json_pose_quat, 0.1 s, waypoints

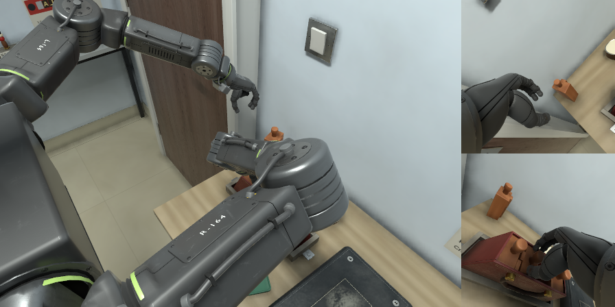R 538 48 912, 7 -5 -100, 99 -14 8, 29, tips 12 18 104, 20 61 105, 5 60 105, -9 34 55, -18 32 49. L 625 248 991, 0 0 -100, -99 16 0, 34, tips 12 -17 104, 20 -63 105, 5 -63 105, -8 -34 56, -18 -32 50. Base. Camera 170 -336 1550, 40 58 -71, 81 -59 -3
{"right": {"position": [0.538, 0.048, 0.912], "rotation": [0.040, 0.756, 0.653, 0.012], "gripper": 0.029, "thumb": [0.012, 0.018, 0.104], "index": [0.020, 0.061, 0.105], "middle": [0.005, 0.060, 0.105], "ring": [-0.009, 0.034, 0.055], "little": [-0.018, 0.032, 0.049]}, "left": {"position": [0.625, 0.248, 0.991], "rotation": [0.001, 0.649, -0.761, 0.001], "gripper": 0.034, "thumb": [0.012, -0.017, 0.104], "index": [0.020, -0.063, 0.105], "middle": [0.005, -0.063, 0.105], "ring": [-0.008, -0.034, 0.056], "little": [-0.018, -0.032, 0.050]}, "base": [0.000, 0.000, 0.000]}

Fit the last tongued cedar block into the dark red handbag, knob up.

{"right": {"position": [0.534, 0.026, 0.952], "rotation": [0.043, 0.756, 0.653, 0.011], "thumb": [0.012, 0.019, 0.104], "index": [0.020, 0.061, 0.106], "ring": [-0.009, 0.034, 0.054]}, "left": {"position": [0.665, 0.219, 0.971], "rotation": [0.001, 0.716, -0.698, 0.000], "gripper": 0.036, "thumb": [0.012, -0.015, 0.104], "index": [0.020, -0.064, 0.105], "middle": [0.005, -0.064, 0.105], "ring": [-0.008, -0.034, 0.055], "little": [-0.017, -0.032, 0.050]}}
